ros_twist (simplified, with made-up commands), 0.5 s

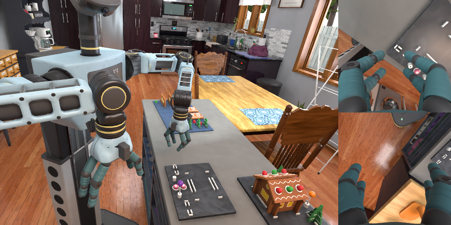R 332 -291 290, 0 0 -100, 36 93 0, 112, tips 19 -66 131, 19 66 131, -19 66 131, -19 -66 131. L 355 148 128, -1 -3 -100, 95 -31 0, 33, tips 19 24 130, 19 -25 131, -19 -24 131, -19 24 131. Base. Camera 557 -601 653, -29 86 -43, 93 35 8

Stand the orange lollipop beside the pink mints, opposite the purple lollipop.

right_twist: {linear: {x: 0.000, y: 0.001, z: 0.000}, angular: {x: 0.00, y: 0.00, z: 0.00}}
right_gripper: {position: 0.112}
right_thumb: {thumb_x: 0.000, thumb_y: 0.000, thumb_z: 0.000}
right_index: {index_x: 0.000, index_y: 0.000, index_z: 0.000}
right_middle: {middle_x: 0.000, middle_y: 0.000, middle_z: 0.000}
right_ring: {ring_x: 0.000, ring_y: 0.000, ring_z: 0.000}
left_twist: {linear: {x: -0.093, y: 0.224, z: -0.011}, angular: {x: 0.01, y: -0.02, z: 0.00}}
left_gripper: {position: 0.033}
left_thumb: {thumb_x: 0.000, thumb_y: 0.000, thumb_z: 0.000}
left_index: {index_x: 0.000, index_y: 0.000, index_z: 0.000}
left_middle: {middle_x: 0.000, middle_y: 0.000, middle_z: 0.000}
left_ring: {ring_x: 0.000, ring_y: 0.000, ring_z: 0.000}
cmd_vel: {linear: {x: 0.000, y: 0.000}, angular: {z: 0.000}}
